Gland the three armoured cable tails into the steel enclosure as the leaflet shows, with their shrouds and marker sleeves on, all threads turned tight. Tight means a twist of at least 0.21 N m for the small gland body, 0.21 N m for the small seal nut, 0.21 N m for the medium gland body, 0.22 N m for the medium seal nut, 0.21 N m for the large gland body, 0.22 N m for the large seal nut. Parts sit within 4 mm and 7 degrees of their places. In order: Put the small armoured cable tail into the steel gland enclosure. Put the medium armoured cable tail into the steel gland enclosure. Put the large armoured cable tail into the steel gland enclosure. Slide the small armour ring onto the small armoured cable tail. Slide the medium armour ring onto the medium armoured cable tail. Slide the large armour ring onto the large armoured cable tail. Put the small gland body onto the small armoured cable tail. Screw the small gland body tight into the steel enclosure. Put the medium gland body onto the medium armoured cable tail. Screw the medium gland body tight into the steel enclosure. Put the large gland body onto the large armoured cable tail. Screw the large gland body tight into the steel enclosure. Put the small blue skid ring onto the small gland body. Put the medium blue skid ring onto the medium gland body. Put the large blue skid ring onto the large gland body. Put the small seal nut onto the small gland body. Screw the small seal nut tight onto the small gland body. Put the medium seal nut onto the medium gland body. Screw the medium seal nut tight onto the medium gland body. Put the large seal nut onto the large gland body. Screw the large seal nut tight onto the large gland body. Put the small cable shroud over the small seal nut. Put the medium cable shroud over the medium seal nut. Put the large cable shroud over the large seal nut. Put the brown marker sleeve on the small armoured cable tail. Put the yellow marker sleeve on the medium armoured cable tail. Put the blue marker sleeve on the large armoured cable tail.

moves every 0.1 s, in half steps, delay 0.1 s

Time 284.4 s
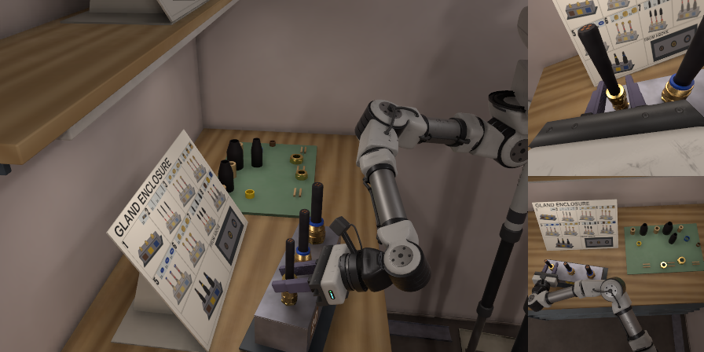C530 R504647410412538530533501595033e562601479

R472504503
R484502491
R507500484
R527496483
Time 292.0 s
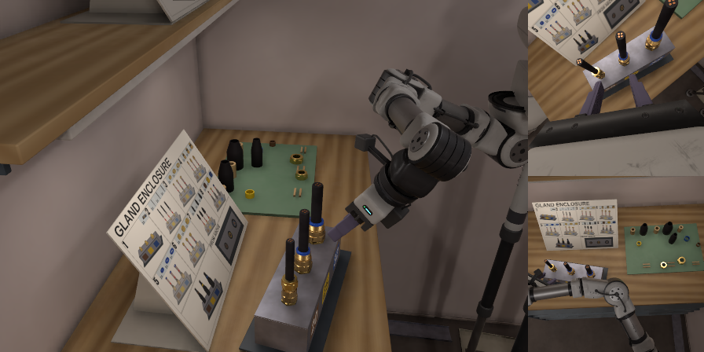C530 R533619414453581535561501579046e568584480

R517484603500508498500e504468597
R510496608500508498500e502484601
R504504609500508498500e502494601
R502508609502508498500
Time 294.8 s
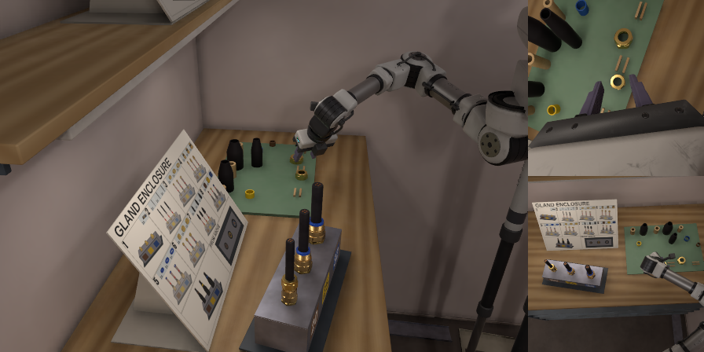C530 R528660554479582553593500537046e609601581

R493532507500506502500
hold
hold
hold
hold
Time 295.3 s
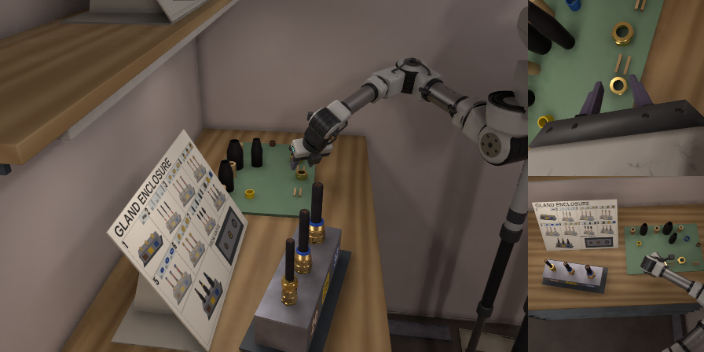C530 R526666555480582554594501534046e606605581

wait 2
R498516500
R498530500
R500534500
R500530500
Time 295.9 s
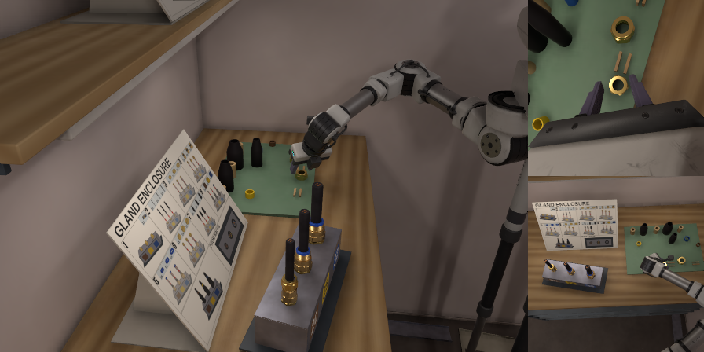C530 R526670555480582554594501534046e606607581

R500522500
R500514500
hold
hold
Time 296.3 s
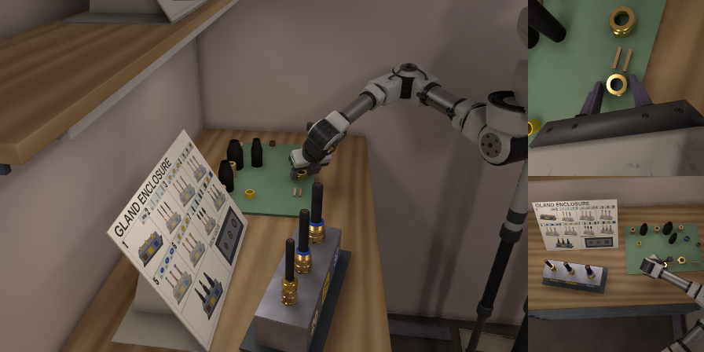C530 R526674555480582554594501534046e605610581

R500500500500500500460
R500500500500500500460
R500500500500500500460
R500500500500500500460
R500500500500500500490
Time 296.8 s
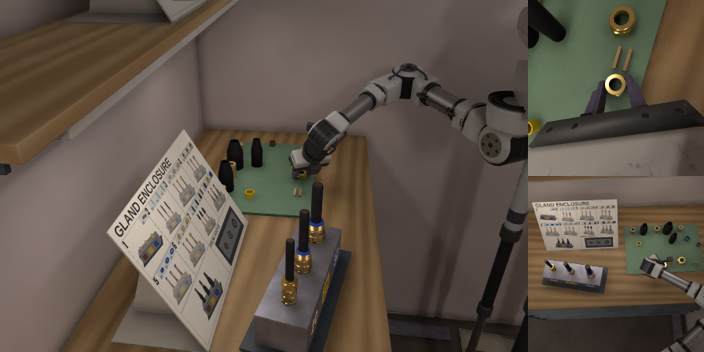C530 R526674555480582554594501534034e605610581

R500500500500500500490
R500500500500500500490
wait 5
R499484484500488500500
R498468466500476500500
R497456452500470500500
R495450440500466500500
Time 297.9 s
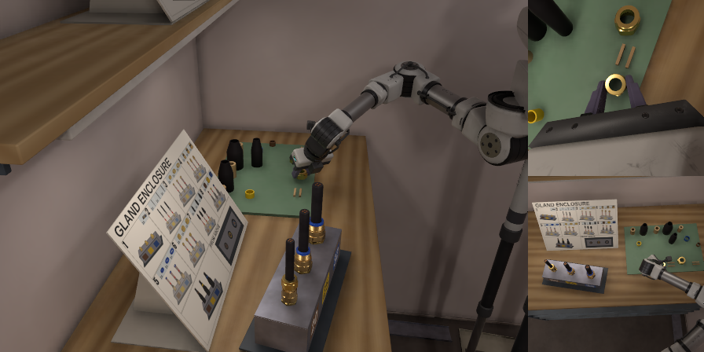C530 R526671552475582552591501542034e606608581

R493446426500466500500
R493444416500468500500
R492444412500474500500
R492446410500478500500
